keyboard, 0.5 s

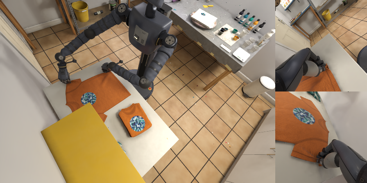R -476 1024 575, 0 100 -5, 15 -5 -99, 0, tips 15 40 125, 22 51 126, 2 49 125, -12 47 122, -27 49 110. L -151 1024 727, -1 100 1, 63 2 -78, 0, tips 15 -41 125, 21 -53 126, 2 -47 125, -12 -47 122, -28 -49 110. Base. Camera 1040, 12 89 45, 99 -13 0

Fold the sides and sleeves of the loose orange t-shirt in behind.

R> d1 r6 s1 middle 0 -1 0 L> r5
